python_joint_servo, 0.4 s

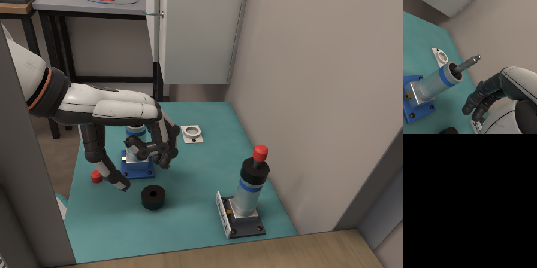R joints 38 8 108 42 60 -133, 605 -219 85, 33 -13 -94, 74 65 17, 56, tips 21 28 176, 33 106 178, 9 106 177, -14 57 94, -30 56 84. Torso joints 385. Camera 663 -579 450, 8 79 -61, 99 -2 11
arm.servo_j([0.655, 0.136, 1.892, 0.733, 1.040, -2.323])
arm.gripper.move(0.056)
arm.move_thumb(0.021, 0.028, 0.176)
arm.move_index(0.033, 0.106, 0.178)
arm.move_middle(0.009, 0.106, 0.177)
arm.move_ring(-0.014, 0.057, 0.094)
arm.move_little(-0.030, 0.056, 0.084)
torso.move(0.385)

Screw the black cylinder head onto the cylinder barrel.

arm.servo_j([0.642, 0.198, 1.824, 0.666, 1.066, -2.247])
arm.gripper.move(0.059)
arm.move_thumb(0.021, 0.026, 0.176)
arm.move_index(0.033, 0.107, 0.178)
arm.move_little(-0.030, 0.056, 0.085)
